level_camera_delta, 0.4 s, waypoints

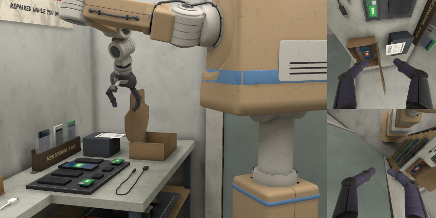R 418 -78 1518, 0 100 0, -93 0 -37, 28, tips 0 -23 146, 0 22 146. L -141 189 1420, -3 87 49, -95 -17 25, 57, tips 0 37 146, 0 -36 147. Base. Camera 398, 0 14 99, 100 0 0

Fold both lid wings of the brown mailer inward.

R500500499500500500501t500499499i500501500 L520500530500507500499t500500500i500500500 B496504532
